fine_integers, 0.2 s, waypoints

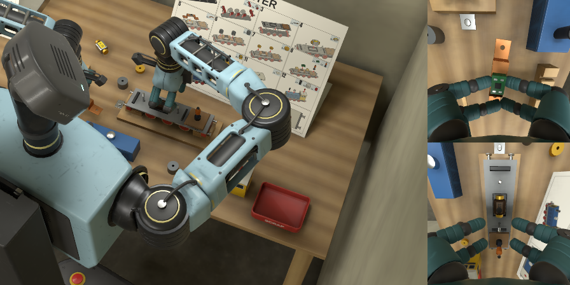R 442 -9 100, 0 -1 -100, 98 19 0, 35, tips 19 -25 110, 19 25 110, -19 25 109, -19 -25 110. L 353 210 38, 0 0 -100, -98 -18 0, 13, tips 19 14 108, 19 -15 108, -19 -4 102, -19 10 106. Base. Camera -388 -540 1459, 48 24 -84, 52 -85 6
44249,-862,10023,19947,24204,-128,3471,1863,-2547,11005,1857,2544,10972,-1857,2489,10941,-1857,-2508,10981,35330,21047,3787,-24112,20134,-3,1279,1860,1396,10764,1857,-1504,10781,-1857,-370,10198,-1857,958,10584,0,0,0

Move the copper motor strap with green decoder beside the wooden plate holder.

44235,220,9665,19949,24225,13,3507,1862,-2578,11075,1857,2565,11023,-1857,2475,11001,-1857,-2514,10971,35100,21513,1419,-24206,19950,-49,0,1861,755,10320,1857,-197,9708,-1857,-317,10192,-1857,351,10034,25,7,-2
